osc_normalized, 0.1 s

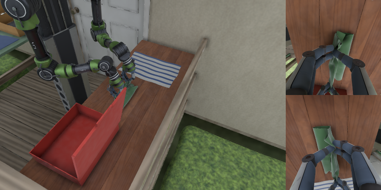R 404 -32 90, -9 -2 -100, -98 -17 10, 0, tips 0 -5 142, 12 6 144, -12 7 144. L 376 126 90, -10 -1 -99, 98 17 -10, 0, tips 0 6 142, 12 -7 145, -12 -7 144. Base. Camera 987 -624 973, -37 57 -73, 82 57 4

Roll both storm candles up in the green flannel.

[0.074, 0.014, -0.048, -0.007, 0.085, 0.000, 1.00, 0.000, 0.000, 0.000, 0.000, 0.000, 0.000, 0.000, 0.000, 0.000, 0.074, 0.011, -0.049, -0.011, 0.075, 0.001, 0.99, 0.000, 0.000, 0.000, 0.000, 0.006, -0.003, 0.000, 0.000, 0.000, 0.000, 0.000, 0.000]
